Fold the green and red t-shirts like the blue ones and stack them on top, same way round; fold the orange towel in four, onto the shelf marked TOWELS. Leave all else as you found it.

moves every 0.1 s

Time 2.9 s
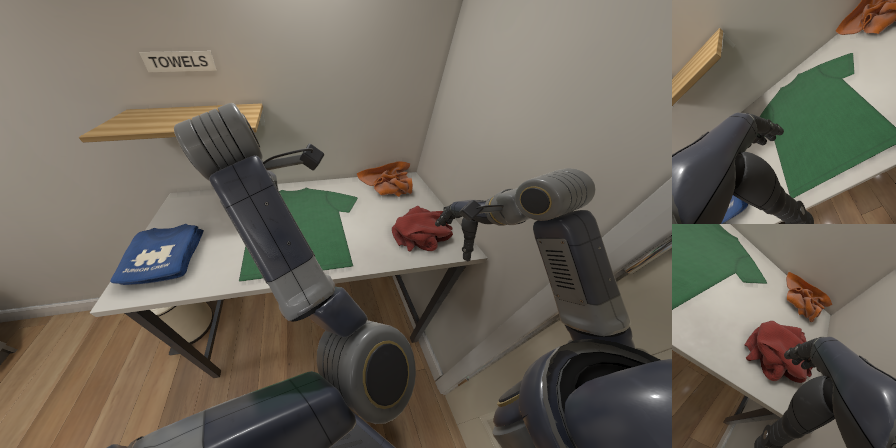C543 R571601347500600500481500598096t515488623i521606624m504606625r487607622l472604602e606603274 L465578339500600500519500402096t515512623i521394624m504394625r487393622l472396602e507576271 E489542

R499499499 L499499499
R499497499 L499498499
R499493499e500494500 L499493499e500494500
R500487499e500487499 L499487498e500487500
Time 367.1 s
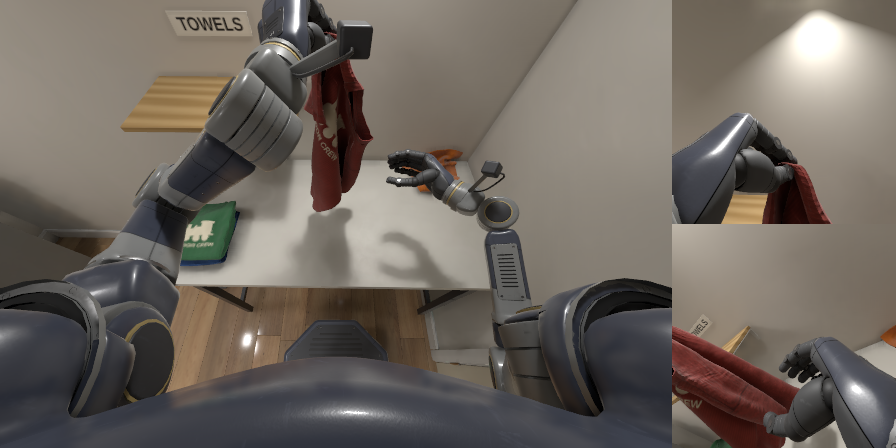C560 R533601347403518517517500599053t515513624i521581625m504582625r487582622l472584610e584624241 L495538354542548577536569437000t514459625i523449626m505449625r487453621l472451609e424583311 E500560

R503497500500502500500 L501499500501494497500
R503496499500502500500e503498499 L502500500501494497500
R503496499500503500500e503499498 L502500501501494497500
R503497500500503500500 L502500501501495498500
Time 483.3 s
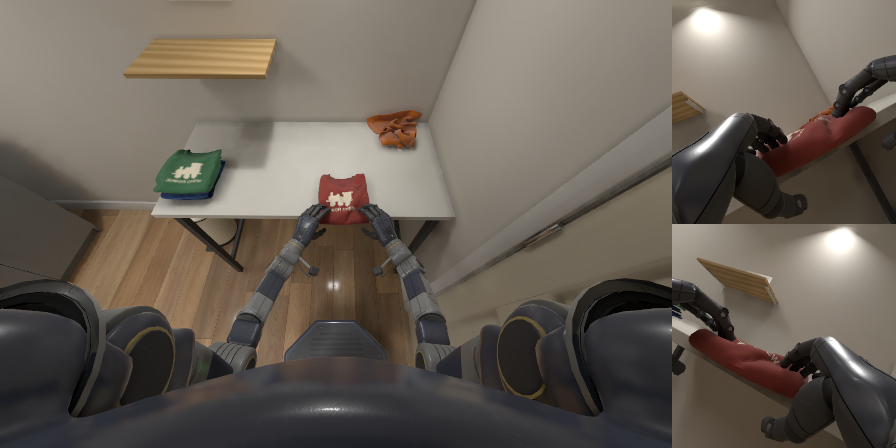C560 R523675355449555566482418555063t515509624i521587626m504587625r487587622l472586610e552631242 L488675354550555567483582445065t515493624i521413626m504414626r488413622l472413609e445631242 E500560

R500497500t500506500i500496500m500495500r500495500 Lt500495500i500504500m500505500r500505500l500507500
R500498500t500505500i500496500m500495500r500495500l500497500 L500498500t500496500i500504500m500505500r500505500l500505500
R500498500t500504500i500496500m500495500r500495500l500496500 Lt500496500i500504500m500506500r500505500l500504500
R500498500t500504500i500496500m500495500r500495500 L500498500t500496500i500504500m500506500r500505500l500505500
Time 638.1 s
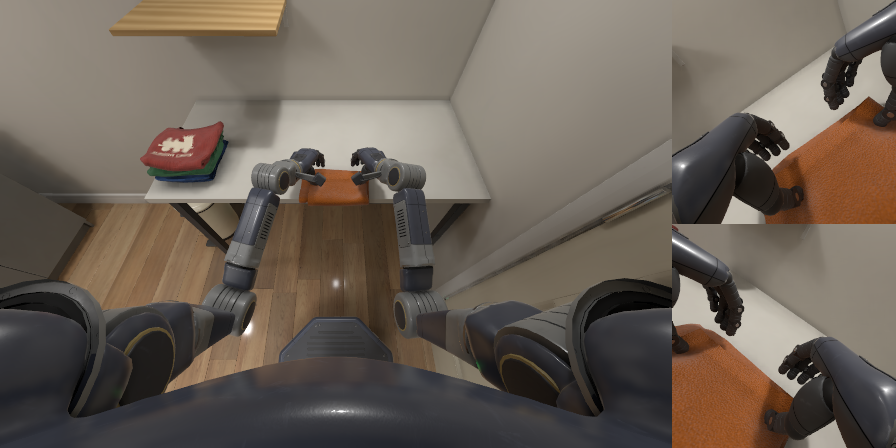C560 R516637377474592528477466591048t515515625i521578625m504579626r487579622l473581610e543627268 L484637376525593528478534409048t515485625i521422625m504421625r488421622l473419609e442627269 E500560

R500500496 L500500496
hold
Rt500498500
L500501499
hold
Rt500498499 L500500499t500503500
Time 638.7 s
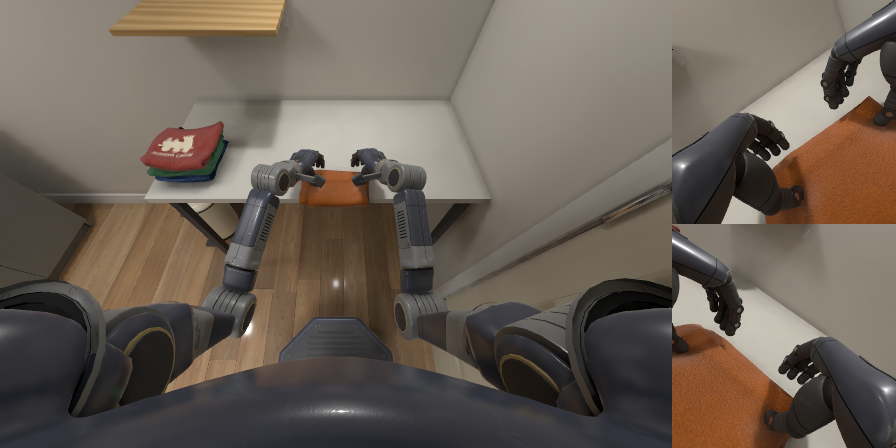C560 R516637377475592528477466591048t515515625i521578625m504579626r487579622l473581610e544628267 L483637375525593528478534409048t515485624i521422625m504421625r488421622l473419609e442627268 E500560

R500496499 L500496499
R500489499 L500489499
R500484499 L500483499
R500482499t500500501 L500481499t500501500
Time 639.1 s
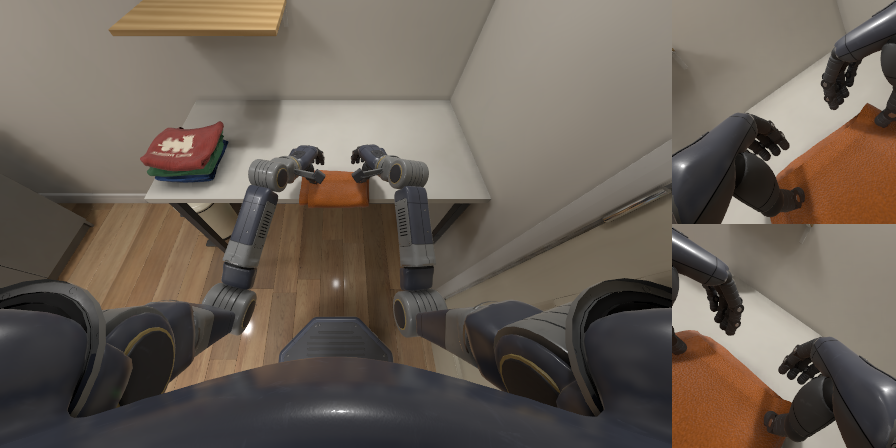C560 R516632376474592528477466591050t515513624i521578625m504579626r487579622l473581610e543627268 L483632375525593528478534408051t515487624i521422625m504421625r488421622l473419609e442627270 E500560

R500486499t500502501 L500486499t500498500
Rt500502500
R500498499
hold
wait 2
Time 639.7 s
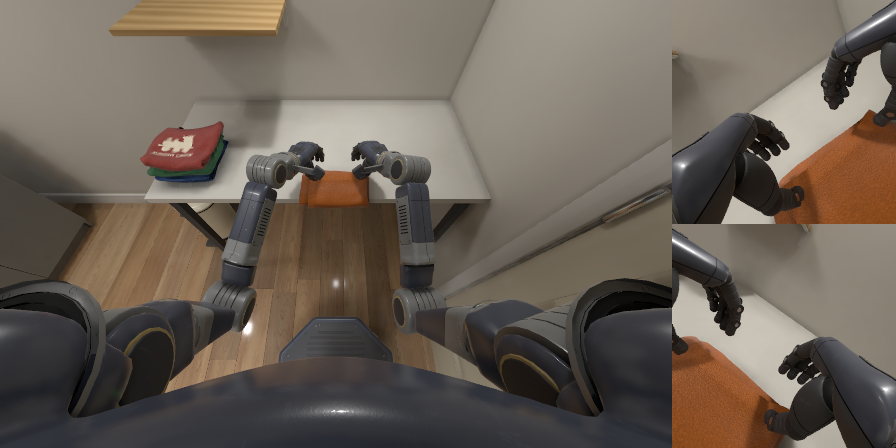C560 R516630376474592528477466591048t515515624i521578625m504579626r487579622l473581610e543627270 L483630375525593528478534409049t515485624i521422625m504421625r488421622l473419609e442626271 E500560

R500498498501500500500t500495500i500505500m500505500r500505500l500505500 L500497498501500499500t500505500i500495500m500495500r500494500l500495500
R500496496502500500500t500489500i500511500m500510500r500511500l500511499 L500496496502500499500t500510500i500489500m500489500r500489500l501492500
R499494493504499501500 L500494493504501498500
R499492490505498503500 L500491490505501498500
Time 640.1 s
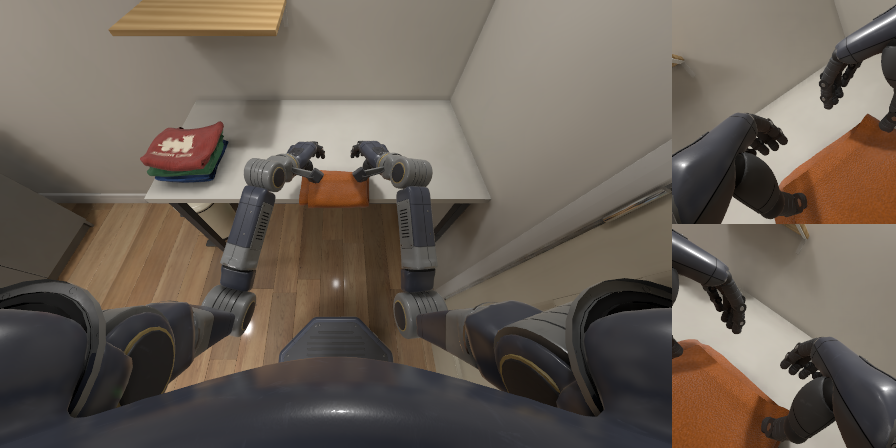C560 R515628375474591531476463590065t515507624i521587625m504587626r487588622l472591609e543627268 L484628374527591531478537410066t515493625i521413625m504413625r487412622l473412609e442627269 E500560

R500490487506498503500 L500490487506501497500l500499500
R501490485507498503500i500501500 L500490486507502497500l499498500
R500491484507498504500m500501500 L500491485508502497500l499498499
R500493483507498504500 L500493484508502496500
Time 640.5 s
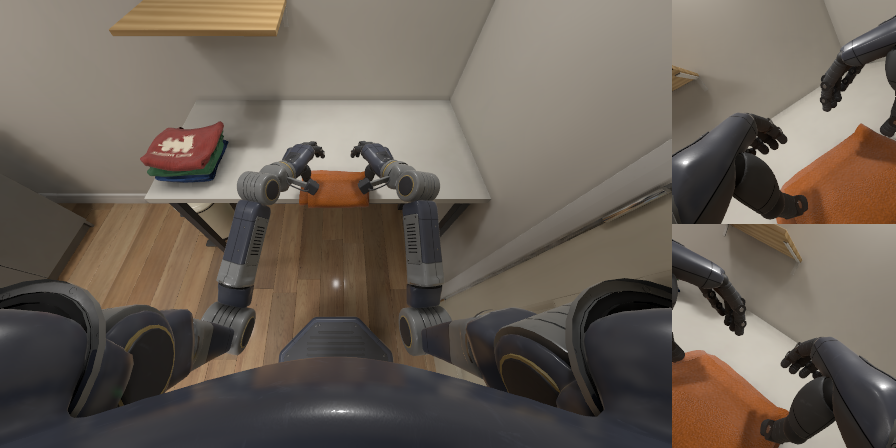C560 R515624369467586540476452584069t515504624i521589625m504589626r487590622l472592608e546630261 L484624368532586541478549415070t515495624i521411625m504411625r487411622l473411609e442629261 E500560

R500495483507498504500 L500495484507502496500
R501497483507498504500 L499497483507502497500
R501500482507498504500 L499500482507502497500
R500501480507498503500 L500502481507502496500
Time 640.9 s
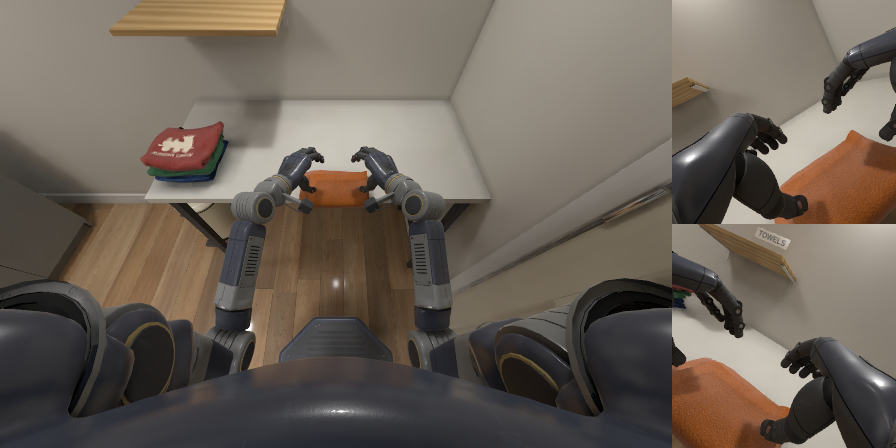C560 R515623362461579548477442578070t515504624i521589625m504589626r487590622l472592608e549631250 L484623361537579548478558422070t515496624i521411625m504411625r487411622l473412610e444631249 E500560

R500503478508498503500 L500502479507502496500
R500504477508498504500 L498504478507503496500
R500505477507497504500 L498505478507503497500
R501506478507497504500 L498506479507502497500
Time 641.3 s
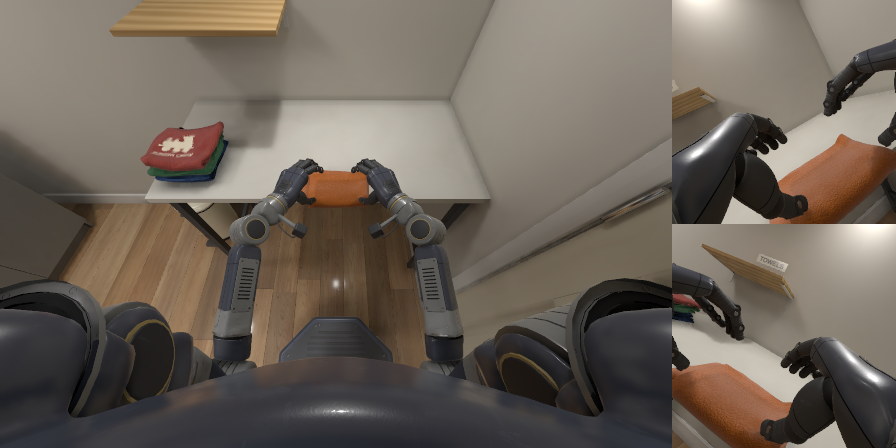C560 R515624352455571555477432570070t515504624i521589625m504589626r487590622l472592608e553631236 L484624352543571555479568429070t515496624i521411625m504411625r487411622l473412610e447631235 E500560

R501507480507498504500 L499507480507502496500
R500509482507498503500 L499509482507502496500
R500512484507498503500 L499512484507502497500
R501516486507499503500 L499515486507501498500e509494482
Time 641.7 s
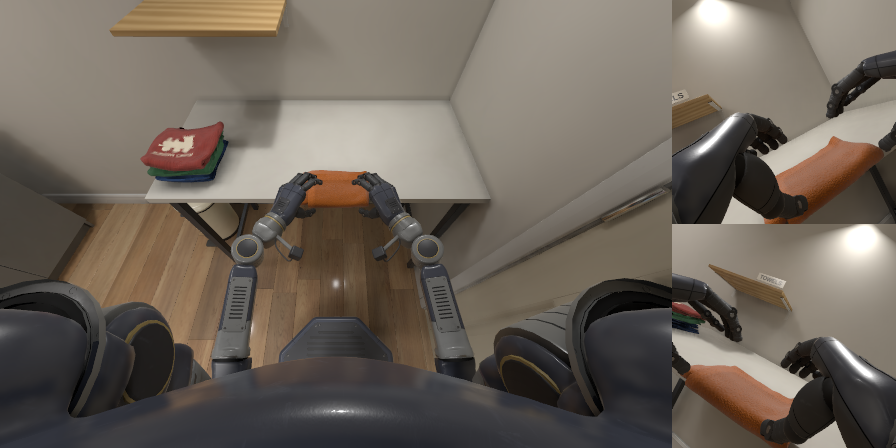C560 R515629345451562561479424562070t515504624i521589625m504589626r487590622l472592608e557628225 L483629345548563561481576437070t515496624i521411625m504411625r487411622l473412610e451628224 E500560

R501521488507500502500 L499521488507501498500
R501524490506500502500 L499524491507500498500
R501523496505500502500 L499523496506500498500
R500520502504500501500 L499520501504500499500
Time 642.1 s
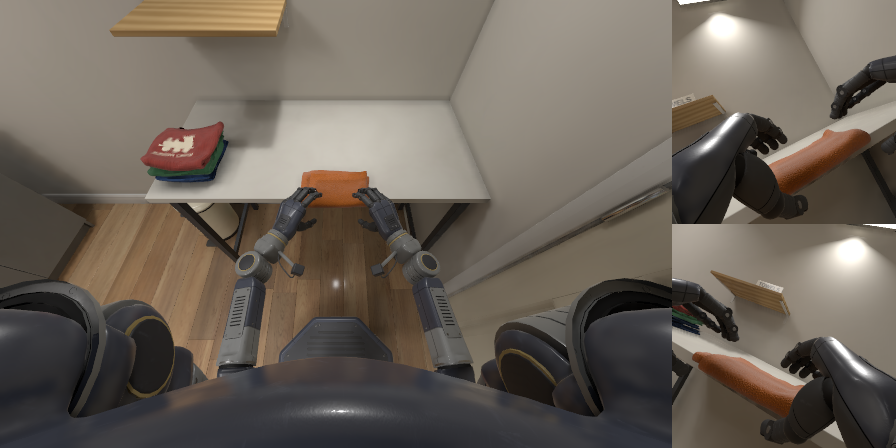C560 R516639343449556566482419555070t515504624i521589625m504589626r487590622l472592608e557627220 L483638343550556566483581444070t515496624i521411625m504411625r487411622l473412610e454626219 E500560

R500515508 L500516508
R500512512 L500512513
R499508511 L500508511
R500504508 L500505507
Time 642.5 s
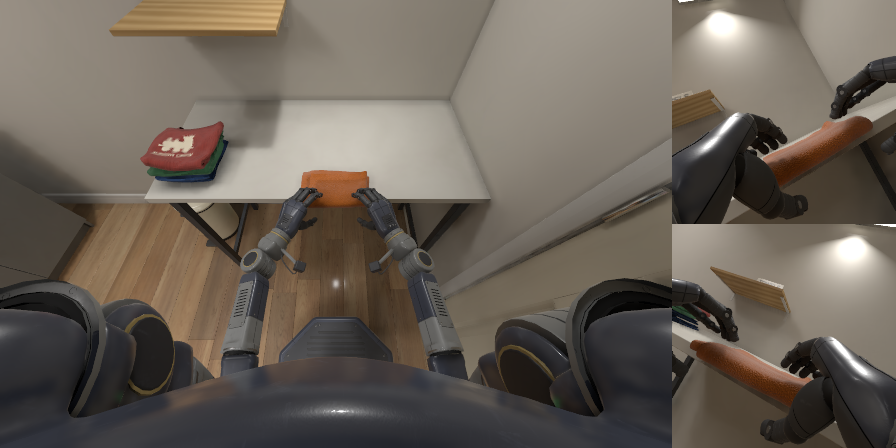C560 R516643347449555566482418554070t515504624i521589625m504589626r487590622l472592608e555628225 L483643347550555567483582445070t515496624i521411625m504411625r487411622l473412610e453628224 E500560

R500501503 L500502503
hold
L500499499
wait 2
R500499502 L500499502
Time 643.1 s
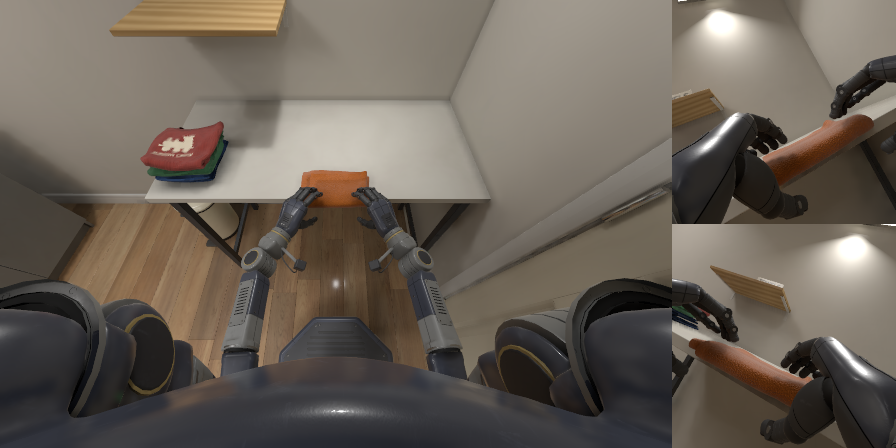C560 R516644348449555566482418555070t515504624i521589625m504589626r487590622l472592608e554629226 L483644348550555567483582445070t515496624i521411625m504411625r487411622l473412610e453628225 E500560

R500499506 L500499505
R500499510 L500499509
R500500512 L500499512
R500498512 L500498513
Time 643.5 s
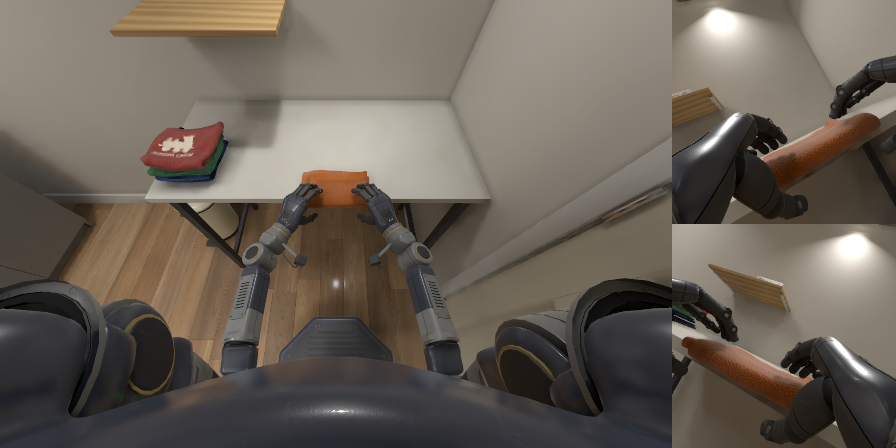C560 R516644352449555566482418554070t515504624i521589625m504589626r487590622l472592608e554630230 L483644352550555567483582445070t515496624i521411625m504411625r487411622l473412610e451629229 E500560

R500497511 L500497511
R500494509 L500494509
R500491507 L500491508
R500491505 L500491506
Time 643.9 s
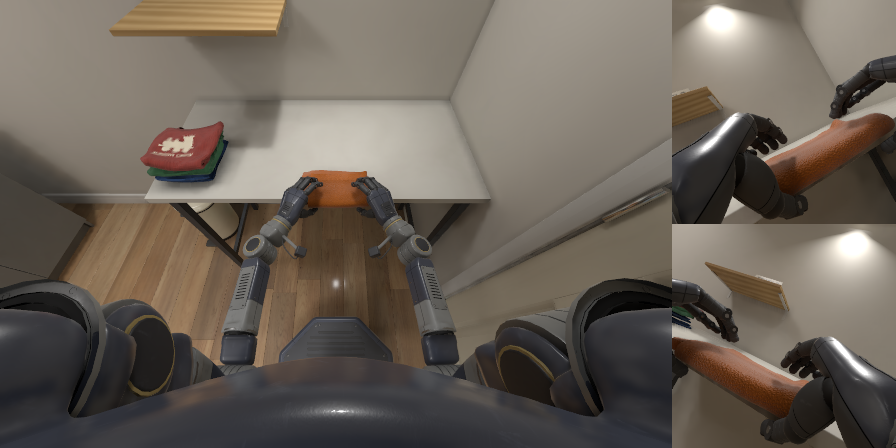C560 R516641357449555566482418555070t515504624i521589625m504589626r487590622l472592608e553630234 L483641357550555567483582445070t515496624i521411625m504411625r487411622l473412610e449630233 E500560

R500493503 L500493503
R500496501
hold
hold
R500500499t500506500i500495500m500495500r500495500l500493501 L499500498t500495500i500506500m500505500r500505500l499502500
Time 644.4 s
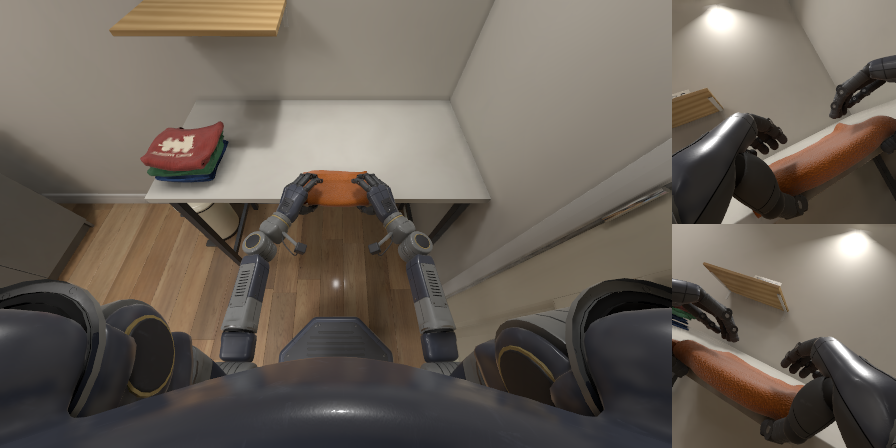C560 R516640358449555566482418555070t515504624i521589625m504589626r487590622l472592608e553631235 L483640358550555567483582445070t515496624i521411625m504411625r487411622l473412610e449631234 E500560

R501501498 L499501497l499502500
R501502497t500506500i500495500m500495500r500495500l500493501 Lt500495500m500505500r500505500l499501499
R501502497t500505500i500495500m500495500r500495500l500495500 L500501498t500495500i500505500m500505500r500505500l499498498
R500501497t500505500i500495500m500495500r500495500l500496500 L499502497i500505500m500505500r500505500
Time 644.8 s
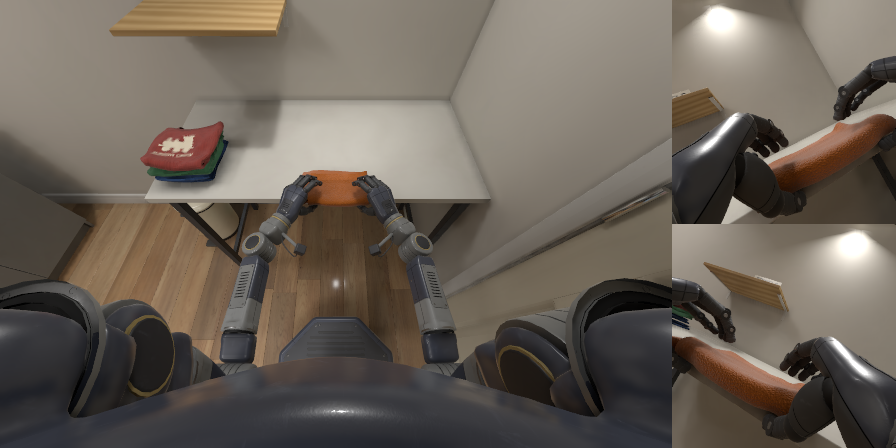C560 R516641357449555566482418554058t515510624i521583625m504584626r488584622l473583609e553630234 L482640357550555567483582445059t516490624i521417625m504416625r488416622l473417611e449630233 E500560

R500501497i500495500m500495500r500495500l500496500 L499502497t499496500i500505500m500505500r500505500l500496498
R501501497t500504500i500495500m500495500r500495500l500496500 L499501498t499496500i500505500m500505500r500505500l500494499
R501502498t500504500i500495500m500494500r500495500l500496500 L500501498t500496500i500505500m500505500r500505500l500495500
R501502498t500504500i500495500m500494500r500495500l500496500 L500501497t500496500i500505500m500505500r500505500
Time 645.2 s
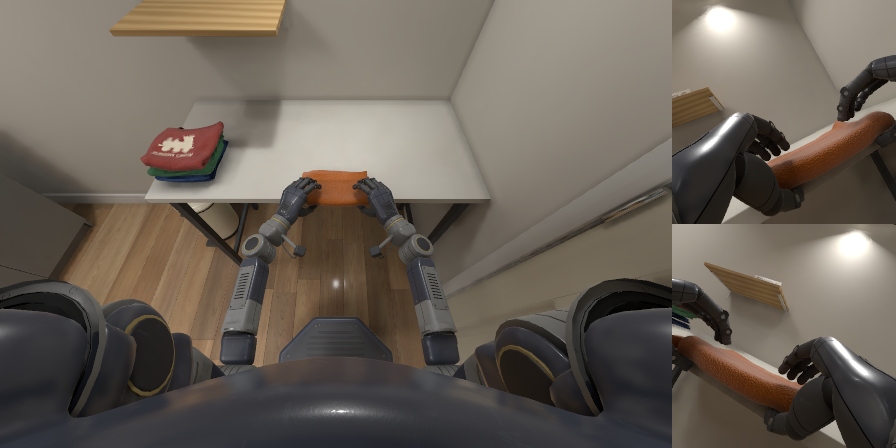C560 R516641356449555566482418555046t515515624i521577625m504577626r488578622l472578609e553630233 L482641356550555567483582445047t515486624i521424625m504423625r488423622l472410609e449630233 E500560

R500501497t500504500i500495500m500494500r500495500l500496500 L500501497t500496500i500505500m500505500r500505500
R500500497t500504500i500495500m500494500r500495500l500496500 L499501498t500496500i500505500m500505500r500505500
R500500498t500504500i500495500m500494500r500495500l500496500 L499501498t500496500i500505500m500505500r500505500
R501500498t500504500i500495500m500494500r500495500l500495500 L499500497t500496500i500505500m500505500r500505500
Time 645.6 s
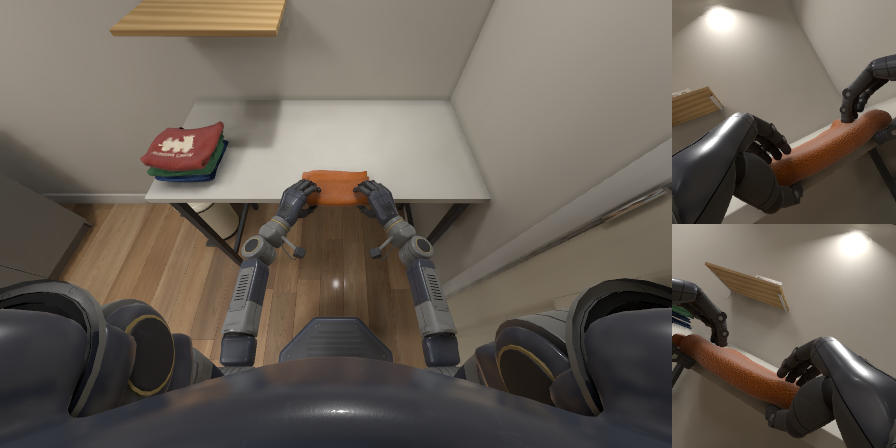C560 R516642356449555566482418555035t515520624i521571625m504570626r488572622l472573609e553630233 L482642355550555567483582445037t515481624i521430625m504429625r488429622l472410609e450630232 E500560

R501500497t500504500i500495500m500494500r500495500l500495500 L499500497t500496500i500505500m500505500r500505500
R501500497t500504500i500495500m500494500r500495500l500495500 L500500497t500496500i500505500m500505500r500505500
Rt500504500i500495500m500494499r500495500l500495500 Lt500496500i500505500m500505500r500505500
R500501498t500504500i500495500m500494499r500495500l500495500 L499500498t499495500i500505500m500506500r500505500
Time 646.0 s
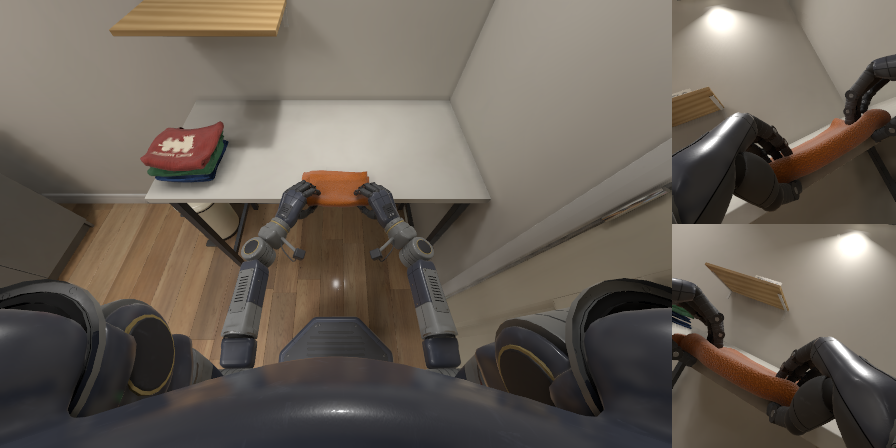C560 R517642355449555566482418554024t515524624i521565625m504563626r488566622l472567609e553630232 L482642355550555567483582445028t516478625i521436625m504434626r488435622l472410609e450630231 E500560

R500501497t500504500i500495500m500494499r500494500l500494500 L499500497t499495500i500505500m500506500r500505500
R501500497t499505500i500495500m500494500r500494500l500494500 L499500497t499494500i500506500m500507500r500505500
R501500497t499505500i500494500m500494500r500494500l500494500 L499500497t500494500i500506500m500507499r500506500
R501500497t499505500i500494500m500493499r500493499l500494500 Lt500494500i500506500m500507499r500506500
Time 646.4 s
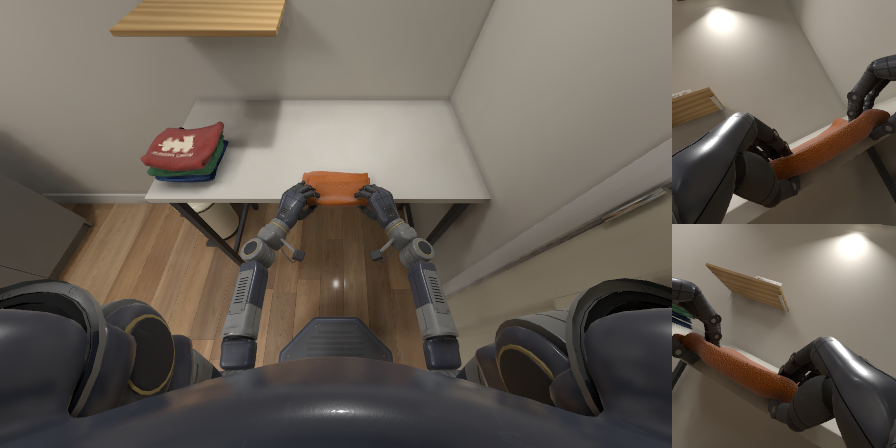C560 R517642354449555566482418554016t515528625i521559626m504559627r487560623l472560609e553630231 L482642354550555567483582445018t515473625i521441626m504440627r488440622l472410609e450630231 E500560

Rt500506500i500493500m500492499r500493499l501494500 L499500498t500494499i500507499m500508498r500506499
R501501498t500507499i500492499m500492498r500493499l501494500 L499500498t499493499i500508499m500508499r500507499
R501501498t500508499i500491498m500496498r500493499l500494500 L499501498t499493499i500508499m500508499r500507499
Rt500503499r501492499l500495500 Lt499498499i500508498m500503498r500507499
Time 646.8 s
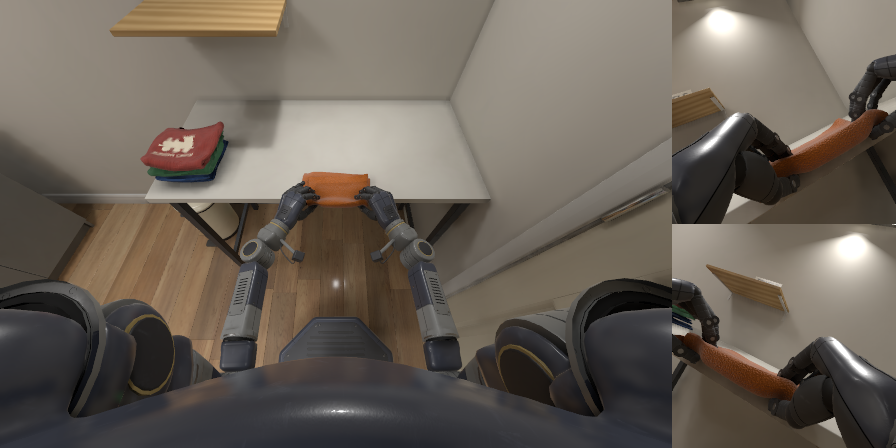C560 R517642354449555566482418554011t516529625i521555627m504557627r487556623l472552610e553630231 L482642353550555567483582445012t516471625i521445627m503443627r487445623l472410609e450630230 E500560

Rt500514496i499491497m500493497r501495498 L499501499t500491498i499507498m501506497r500509499
R501502499t502525492i498486495m501490496r501493497 Lt501479493i498512495m501509495r501508498
Rt503533487i498482492m501488495r501492496 Lt503468489i498517493m501512495r501507497l501501500
Rr501493497 Lt503468487i498518492m501512495r502508496
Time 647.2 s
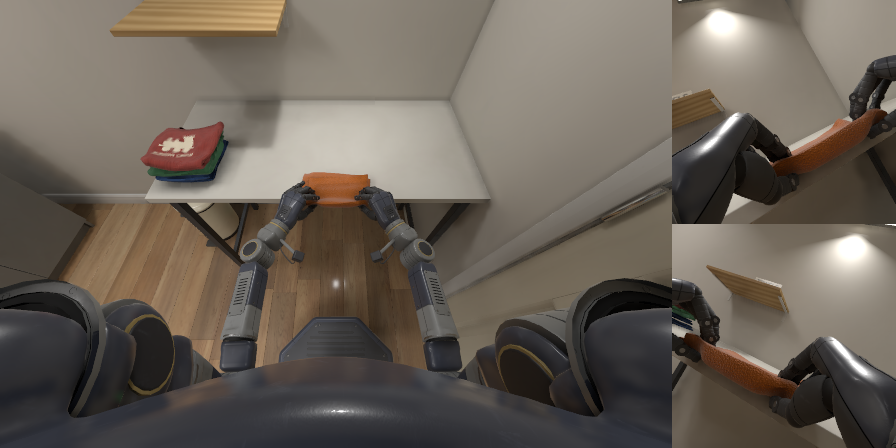C560 R517641353449555566482418554006t516533625i520554627m504555626r487554623l472549610e553630231 L482642353550555567483582446008t516468624i522447626m504444626r487448623l472410609e450630230 E500560

Ri500481492
Rt503529488 Lr501506497l500502500
Ri502481492m500489495 Li492515493
hold
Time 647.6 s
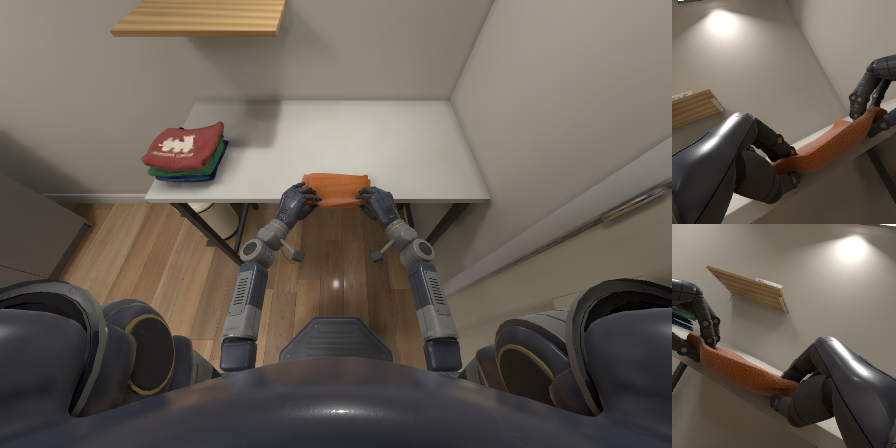C560 R517641353449555566482418554005t515534624i517554626m504554626r487554622l472549610e553630231 L482641353550555567483582446006t518468625i528449626m505444627r487449622l472413609e450630230 E500560

Rt503529488i503480492m501488495 Ll500502500
hold
hold
R501501500t503530487 L499501500l500502500
R501499499 L499498499
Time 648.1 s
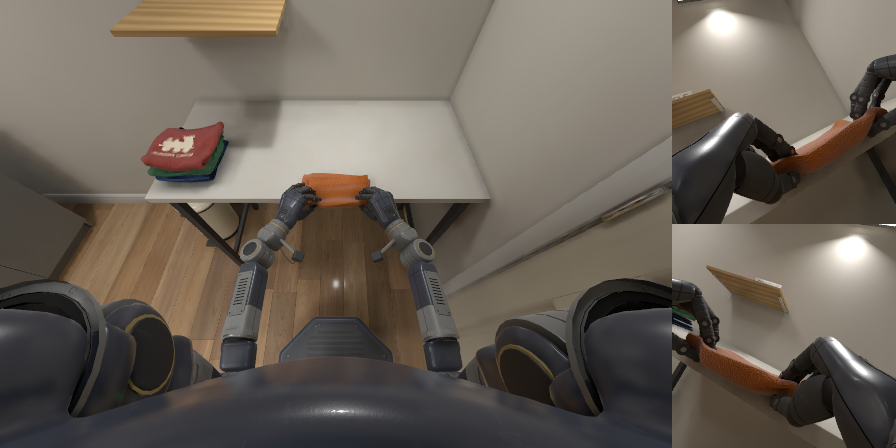C560 R517641353449555566482418554004t516534624i519554626m505553627r487553622l472549610e553630231 L482641353550555567483582446006t518468624i528449626m505444627r487449622l472415609e450630230 E500560

R501493499500500500500 L499493498500500500500
R501487498 L499487498501500500500l500501500
R500481498501500501500m500489494 L499481498l500501500
R500477498 L499477498501499499500m500512494
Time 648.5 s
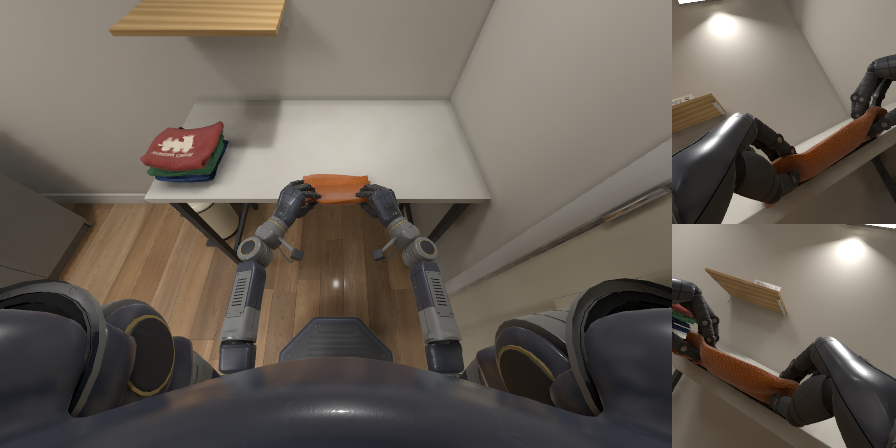C560 R517636353448554566482417553004t516534624i519554626m504553627r488549621l472549610e554630230 L481636352550555567482582446006t518467624i528449626m505445627r488453620l472417609e451630229 E500560

R501476500501501500500 L500476500502500499500l500501500
R501477502502501500500 L500477502l500501500
R500477504502500501500i501479491 L499477504502500499500
R500477505 L499477505l500501500
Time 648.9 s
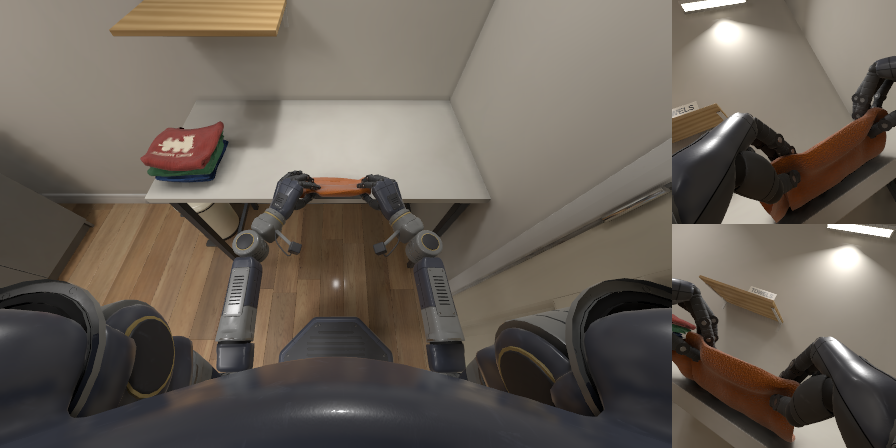C560 R517626354449553568483416552004t516534624i519554626m504553627r488549620l472549610e554630231 L481626354550553568484584448006t518467624i528449626m505445627r488453620l472418609e450630230 E500560

R500477506501500500500 L500477505l500501500
R500477506502500500500 L500477506502500500500
R500477506 L500478506l500501500
R500478506501500501500 L500478506l500501500
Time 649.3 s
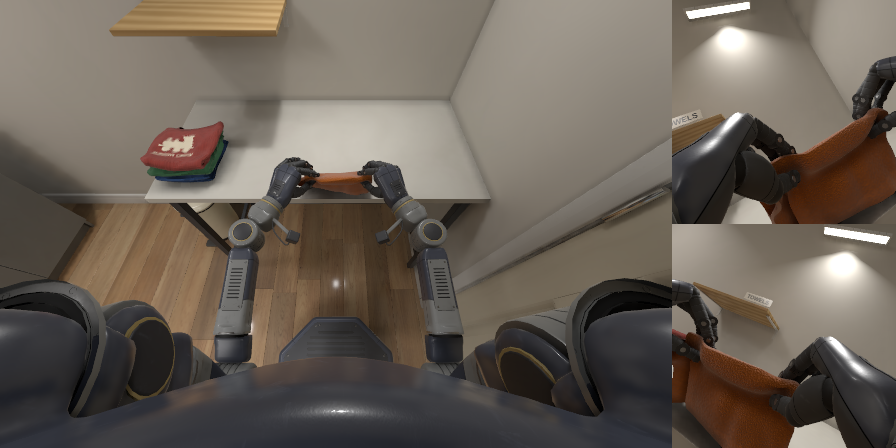C560 R517617357448551569483415550004t516534624i519554626m504553627r488549620l472549610e553631235 L481617357550551569484585449006t518467624i528449626m505445627r488453620l472419609e448631234 E500560

R501478506501500501500 L500478506501500499500
R501478506 L500477506502500499500l500502500
R500478507502500500500 L500477506
R500478507 L500478507
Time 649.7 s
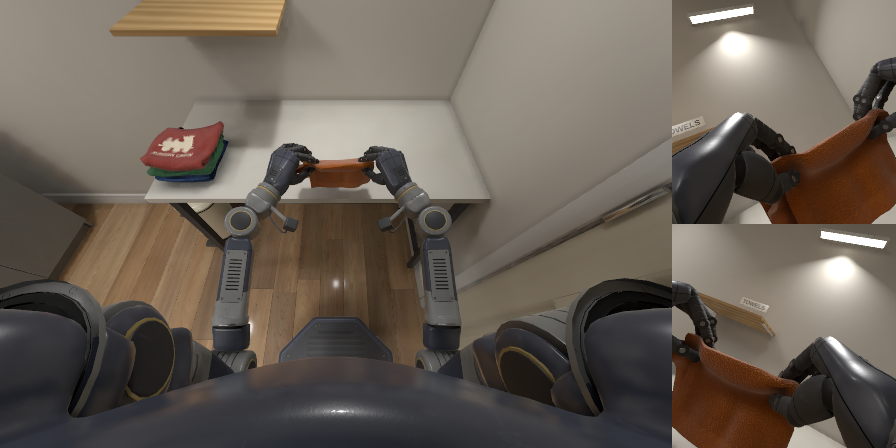C560 R517609360448550569483415550004t516534624i519554626m504553627r488549620l472549610e551631241 L481609359551550570485585450006t518467624i528448626m505445627r488453620l472421609e446631240 E500560

R500478507501500501500 L500479508501500500500l501502500
R500478507501500501500 L500479508502500500500
R500480507 L500480507
R500482506501500500500 L500482506l500501500
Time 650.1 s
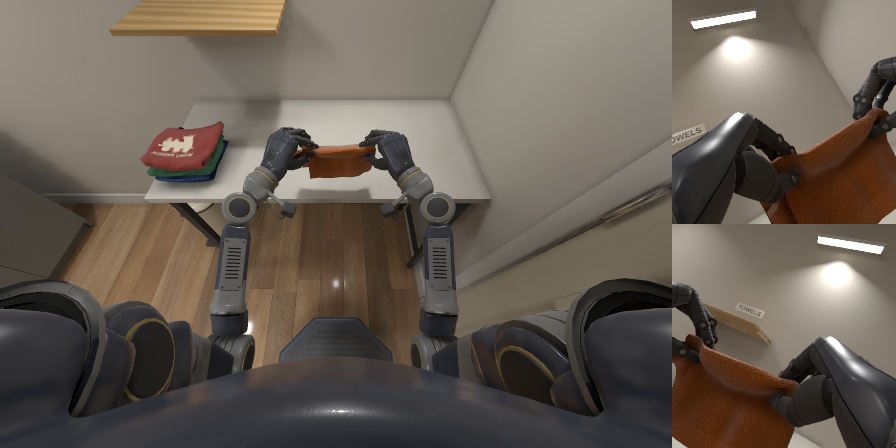C560 R517598364448549570484414548004t516534624i519554626m504553627r488549620l472549610e550631248 L481599364551549571485586451006t518467624i528448626m505445627r488453620l473423609e444631247 E500560

R500487504 L500487504501500499500
R500492502501500500500 L500491502l500501500
R500496501 L500495500501500500500l500501500
R500498500
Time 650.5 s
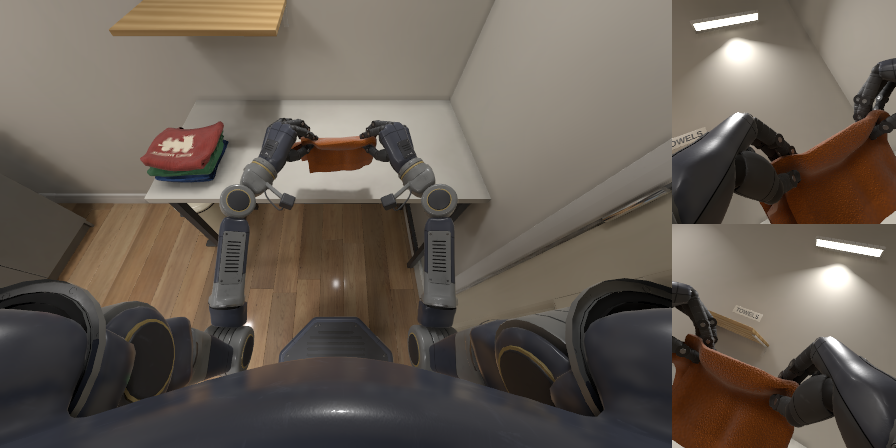C560 R517595365448548570484413547004t516534624i519554626m504553627r488549620l472549610e549631251 L481595365551548571485586452006t518467624i528448626m505445627r488453620l473424609e443631251 E500560

Ll500501500
Ll500501500
hold
Ll500501500
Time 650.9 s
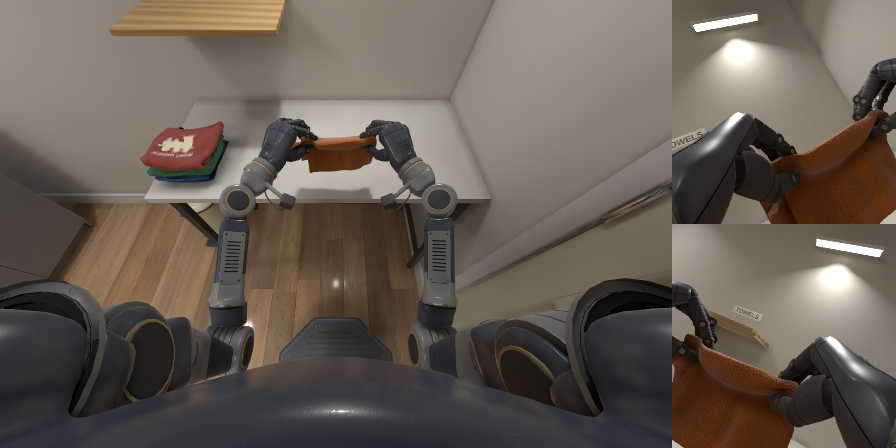C560 R517595365448548570484413547004t516534624i519554626m504553627r488549620l472549610e549631252 L481595365551548571485587452006t518467624i528448626m505445627r488453620l473425609e443631251 E500560

Ll500501500
hold
Ll500501500
Ll500501500
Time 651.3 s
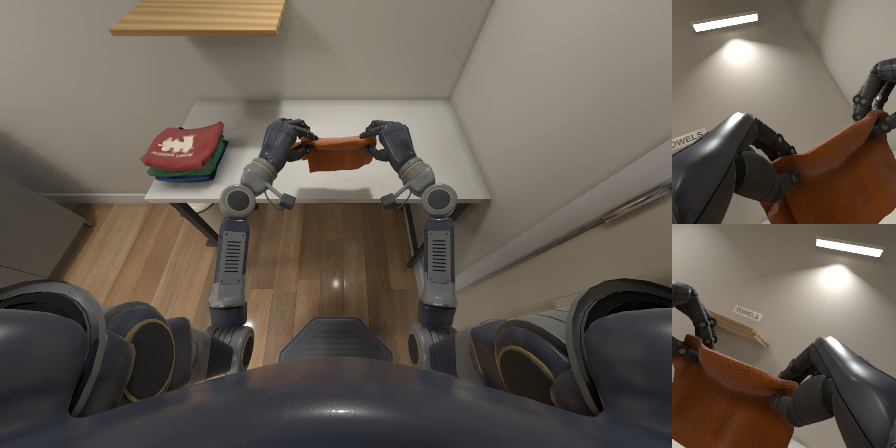C560 R517595365448548570484413547004t516534624i519554626m504553627r488549620l472549610e549631252 L481595365551548571485586452006t518467624i528448626m505445627r488453620l472426609e443631251 E500560

hold
Ll500501500
Ll500501500
hold
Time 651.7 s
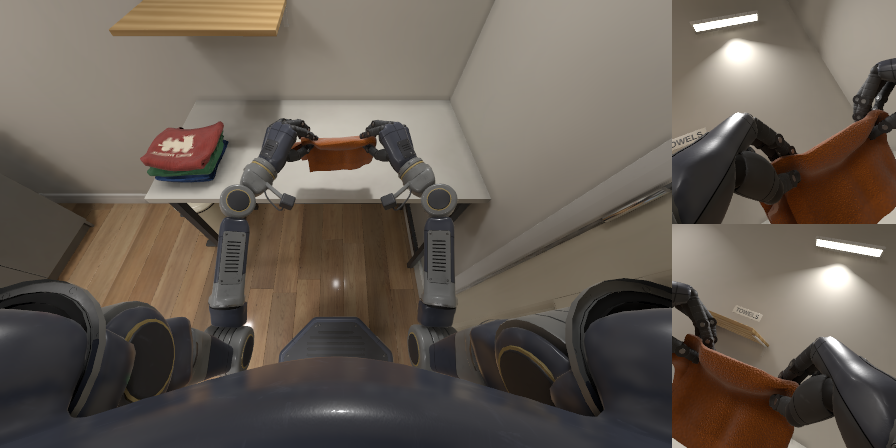C560 R517595365448548570484413547004t516534624i519554626m504553627r488549620l472549610e549631252 L481595365551548571485586452006t518467624i528448626m505445627r488453620l472427609e443631251 E500560

Ll500502500
R500497499 L500497499
R500493499e497494500 L500493499e499494501
R500489499e497488499 L500489499l500502500e499488500
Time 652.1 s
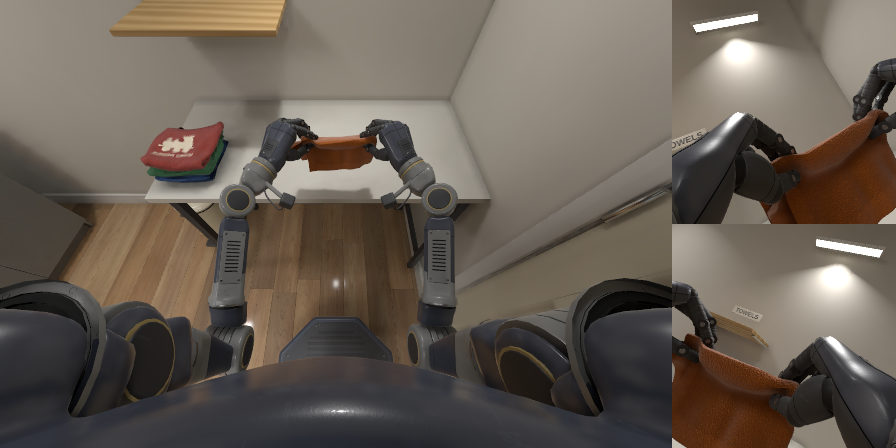C560 R517594365448548570484413547004t516534624i519554626m504553627r488549620l472549610e549631252 L481594365551548571485586452006t518467624i528448626m505445627r488453620l472429609e443631251 E500560

R500485498e499484499 L499485499e500484500
R501482498e500482500 L500482499t500471488e500482500
R501477499e500480501 L500477499l500502500e500480502
R500474499e499479503 L500474499e499479503
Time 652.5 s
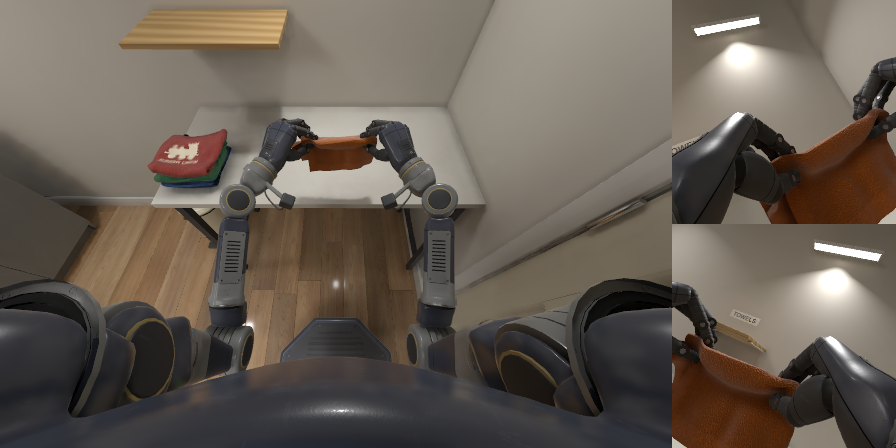C560 R517594365448548570484413547004t516534624i519554626m504553627r488549620l472549610e549631252 L481594365551548571485587452006t518467624i528448626m505445627r488453620l472430609e443631251 E500560

R500474499e499479503 L500474499e499479503
R500477499e500479502 L499477499l501502500e500479502
R500479499e500479500 L500479499e500479501
R500479499e500479500 L500479499i491516493e500479500
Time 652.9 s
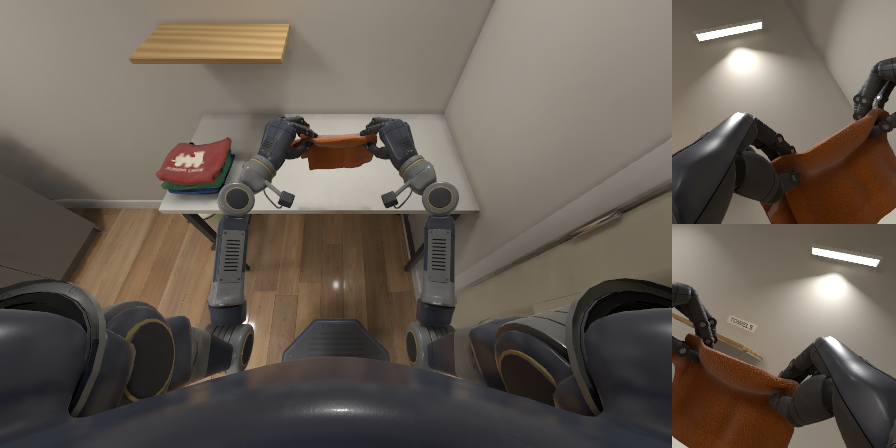C560 R517593365448548570484413547004t516534624i519554626m504553627r488549620l472549610e548631252 L481593365551548571485586452006t518467624i528448626m505445627r488453620l473433609e443631252 E500560

R500479499e500479500 L500478499l500501500e500479500
R500478499e500479500 L500478498m500513494l500501500e500479501
R501479499e500479500 L500479498e500479500
R501478499e500479500 L500479499t500470488l500502500e499479501
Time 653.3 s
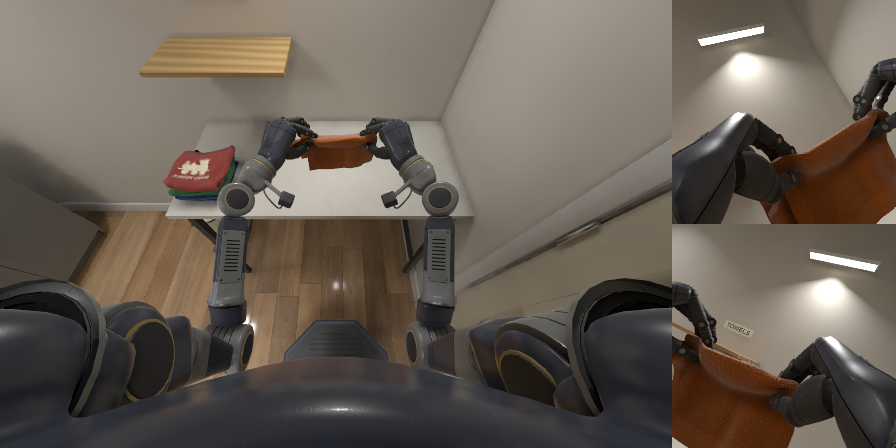C560 R517593365448548570484413547004t516534624i519554626m504553627r488549620l472549610e548631252 L481593365551548571485587452006t519467624i528448626m505445627r488454620l472434609e443631251 E500560

R500478499e499479501 L500477499e499479502
R500478498e499479500 L500478499i491517493e500479501
R500478498e500479500 L500478499l500502500e500479501
R500479499e500479500 L500479499t500469487i492518492m500514493e500479500
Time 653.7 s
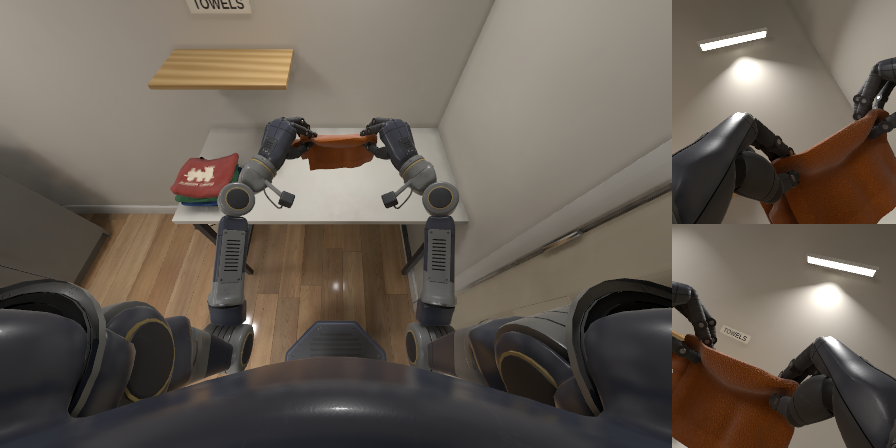C560 R517593365448548570484413547004t516534624i519554626m504553627r488549620l472549610e548631252 L481593365551548571485587452006t517468625i525448626m505446627r488454620l472435609e443631252 E500560

R500478499e500479501 L500478499i495519492e500479501
R500479499e500479500 L499480499i496520491m500513494l501502500e500479500
R501479499e500479500 L499479498e500479500
R501479498e500479500 L499479498l501502500e500479500
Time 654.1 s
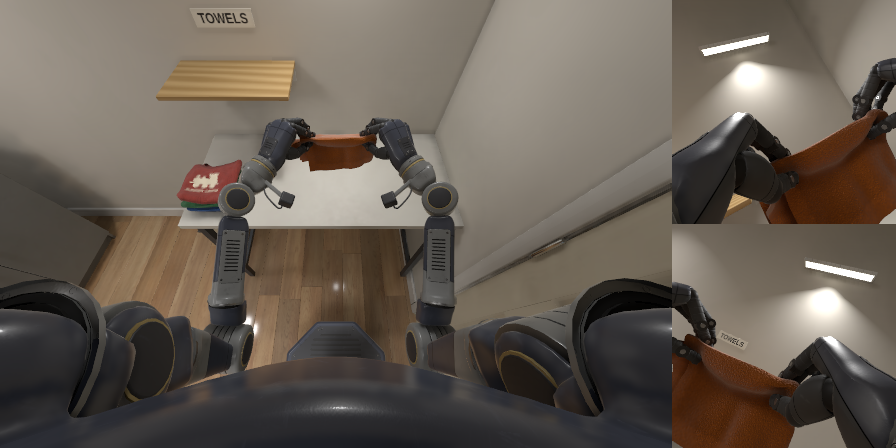C560 R517593365448548570484413547004t516534624i519554626m504553627r488549620l472549610e548631252 L481593365551548571485587452005t516467625i521447626m505447627r488454620l472437609e443631251 E500560

R501478498e500479500 L500478499e500479501
R500478499e500479501 L500478499l500502499e499479502
R500479499e500479501 L499479499e499479501
R501478499e500479501 L499478499e500479501
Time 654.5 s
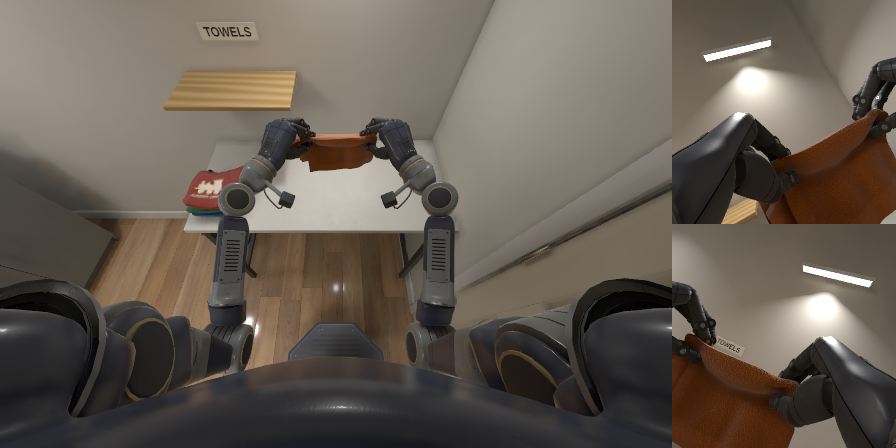C560 R517593365448548570484413547004t516534624i519554626m504553627r488549620l472549610e548630252 L481593365551548571485587452005t516467625i521447626m505447627r488454620l472439609e443630251 E500560

R501478498e500479501 L500478499e500479501
R501479498e500479500 L500478498e500479501
R501479498e500479500 L499479498e500479500
R501481499e500479500 L499481498e500479499
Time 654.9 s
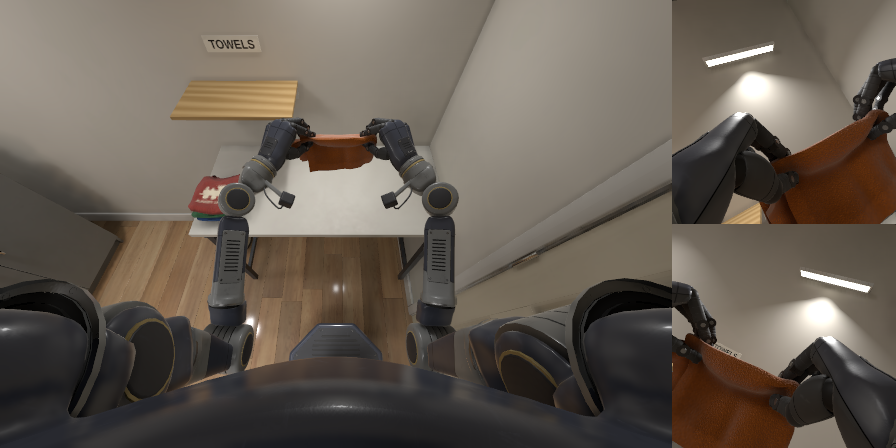C560 R517593365448548570484413547004t516534624i519554626m504553627r488549620l472549610e548631252 L481593365551548571485587452006t516467625i521447626m505447627r488454620l472439609e443631251 E500560

R500484499e500480498 L499485499e501480498
R500489499e500485498 L499489499e501485499
R501493499e500492499 L500493499e500492500
Le499498501
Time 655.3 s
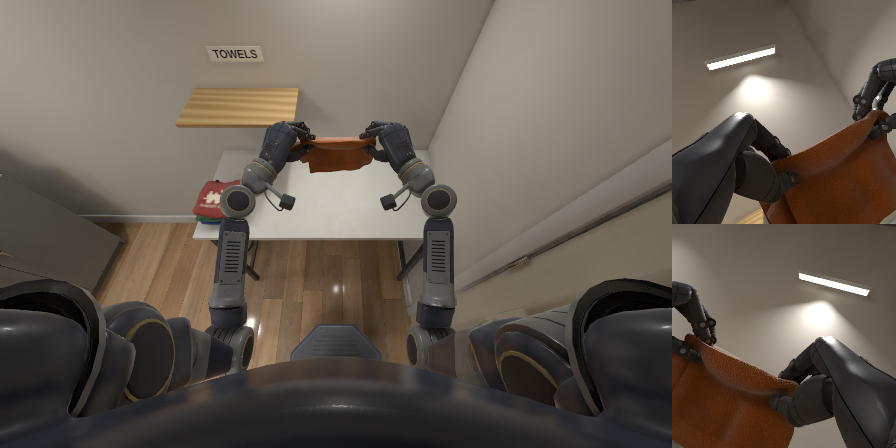C560 R517595365448548570484413547004t516534624i519554626m504553627r488549620l472549610e549631251 L481595365551548571485587452006t516467625i521447626m505447627r488454620l472439609e443631250 E500560

hold
R500499498
hold
hold
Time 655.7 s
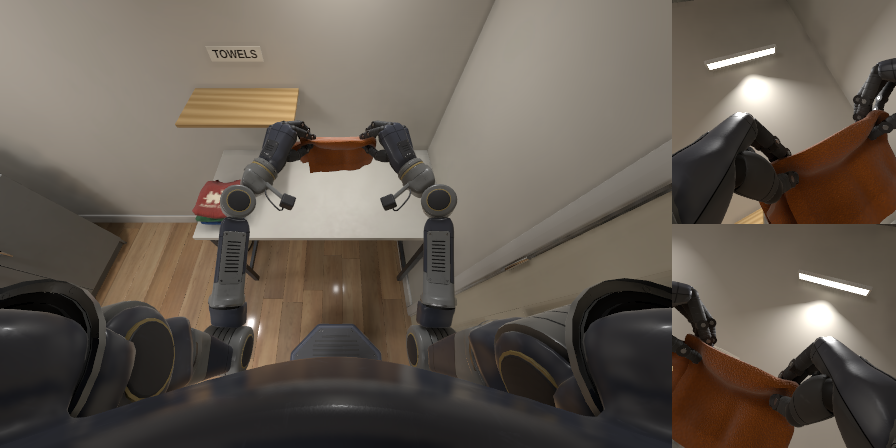C560 R517595365448548570484413547004t516534624i519554626m504553627r488549620l472549610e549631251 L481595365551548571485587452006t516467625i521447626m505447627r488454620l472439609e443631250 E500560

hold
B502504500
B505512500
R499499500 B510521500
